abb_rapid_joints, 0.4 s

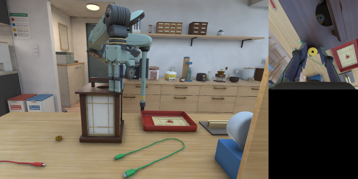R joints 30 117 -88 65 115 -102 146, 813 66 1045, 1 0 -100, -95 30 0, 33. Torso joints 612. Base. Camera 1322 183 1159, -97 -10 -24, -11 99 3
MoveAbsJ [29.8,117.4,-88.1,65.4,114.5,-102.3,146.3], vmax, fine, tool0;
g_MoveTo 33.1;
Set_torso [612.0];
Set_base [0.0,0.0,0.0];

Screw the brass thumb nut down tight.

MoveAbsJ [29.0,114.2,-83.5,64.6,109.7,-105.8,92.3], vmax, fine, tool0;
Set_base [0.0,0.1,0.0];
